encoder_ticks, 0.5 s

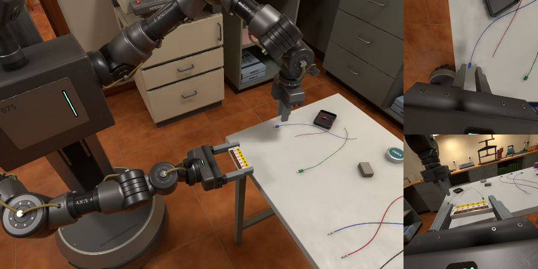R joints 71 -20 -81 61 -5 -6 -113, 537 398 84, 25 97 -5, 97 -25 1, 80. L joints -30 134 -4 84 -51 43 0, 454 625 54, -1 -3 -100, 94 -34 0, 22. Torso joints 513. Camera 899 96 672, -61 32 -72, 53 84 -7
2858,1821,1124,2741,1986,1982,763,80,1706,3574,2004,3002,1470,2538,2048,22,513

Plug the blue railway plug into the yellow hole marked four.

2859,1820,1123,2740,1986,1982,763,70,1697,3567,2008,3007,1477,2529,2050,22,513
